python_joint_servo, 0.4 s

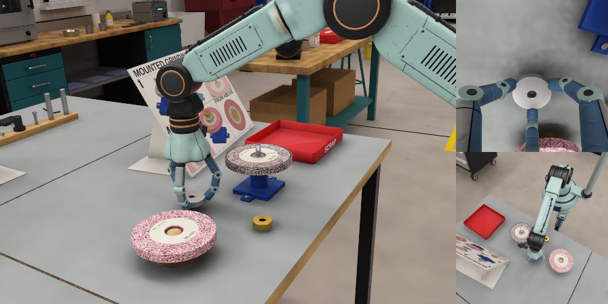R joints -8 38 70 -2 63 -151, 582 86 33, -1 0 -100, -94 34 1, 50, tips 0 -33 145, 29 18 146, -27 16 145. Torso joints 207. Base. Camera 94 827 476, 44 -82 -37, -89 -45 -5
arm.servo_j([-0.145, 0.663, 1.219, -0.032, 1.092, -2.637])
arm.gripper.move(0.050)
arm.move_thumb(0.000, -0.033, 0.145)
arm.move_index(0.029, 0.018, 0.146)
arm.move_middle(-0.027, 0.016, 0.145)
torso.move(0.207)
base.move(0.000, 0.000, 0.000)

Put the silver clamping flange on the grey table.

arm.servo_j([-0.143, 0.684, 1.242, -0.031, 1.041, -2.638])
arm.gripper.move(0.051)
arm.move_thumb(0.000, -0.036, 0.145)
arm.move_index(0.030, 0.019, 0.146)
arm.move_middle(-0.029, 0.017, 0.146)
